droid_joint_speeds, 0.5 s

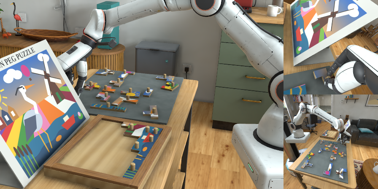R joints 30 44 68 22 65 -97, 747 -248 806, 0 0 -100, 86 50 1, 0, tips 21 51 177, 23 80 179, 9 62 97, -14 58 87, -30 57 78. Torso joints 364. Base. Camera 555 983 1301, -5 -93 -37, -100 4 3

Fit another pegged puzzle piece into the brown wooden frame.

[0.00, -0.04, -0.04, -0.06, 0.08, 0.04, 1.00, 0.000, 0.000, 0.000, 0.000, 0.000, 0.000, 0.000, 0.000, 0.000, 0.000, 0.000, 0.000, 0.000, 0.000, 0.000, 0.000, 0.000, 0.000, 0.000]
